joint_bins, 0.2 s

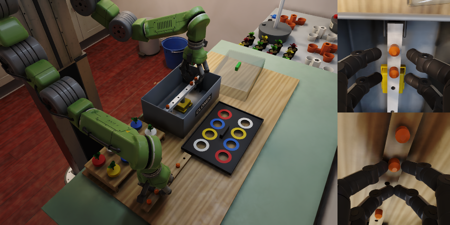R joints 2 17 34 43 150 120 -57, 577 -167 40, -5 20 -98, -97 -26 0, 15, tips 19 -14 147, 18 17 147, -18 6 147, -18 -7 147. L joints 15 -31 76 64 126 140 -69, 429 288 118, 0 0 -100, 100 -1 0, 31, tips 18 23 147, 18 -23 147, -18 -23 147, -18 23 146. Torso joints 805. Base. Camera 857 -464 774, -43 56 -71, 82 58 -3

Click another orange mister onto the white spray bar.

128 127 130 129 126 131 127 0 128 129 128 128 127 128 128 127 128 128 129 128 128 129 126 128 129 126 129 62 128 128 128 128 128 128 128 128 128 128 128 128 128 128 128 128
